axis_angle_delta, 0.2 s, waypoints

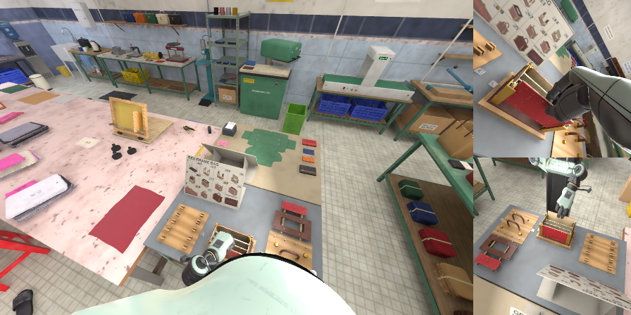R 285 163 162, 10 -22 -97, 99 1 10, 0, tips 19 45 148, 31 64 150, 8 66 150, -13 52 67. Base. Head 23 46. Camera 104 31 1011, 64 27 -72, 39 -92 0

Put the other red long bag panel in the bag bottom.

position: 0.0 0.0 -2.2; rotation: 0.98 -0.15 0.13 0.2; gripper: 0.0; thumb: 0.2 1.5 -0.5; index: -0.2 -0.8 -0.3; middle: -0.1 -0.6 -0.3; ring: 0.0 0.0 0.0
base: 0.0 0.0 0.0
